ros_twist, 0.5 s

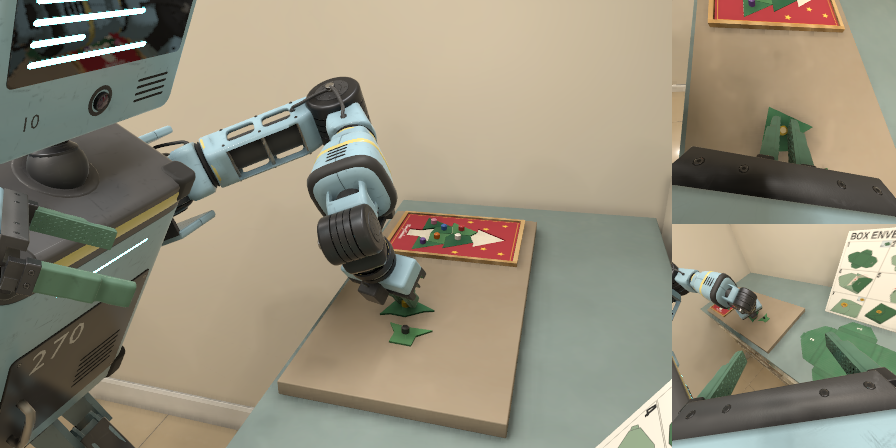R 352 -169 297, 58 64 -50, 73 -68 -3, 110. L 501 274 41, 19 61 -77, 96 -29 0, 12. Base. Camera 727 -542 522, -35 85 -38, 93 36 -5

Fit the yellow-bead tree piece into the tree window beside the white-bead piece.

right_twist: {linear: {x: 0.000, y: 0.000, z: 0.000}, angular: {x: 0.00, y: 0.00, z: 0.00}}
right_gripper: {position: 0.110}
left_twist: {linear: {x: 0.003, y: 0.014, z: 0.036}, angular: {x: 0.00, y: 0.00, z: -0.09}}
left_gripper: {position: 0.000}
cmd_vel: {linear: {x: 0.000, y: 0.000}, angular: {z: 0.000}}
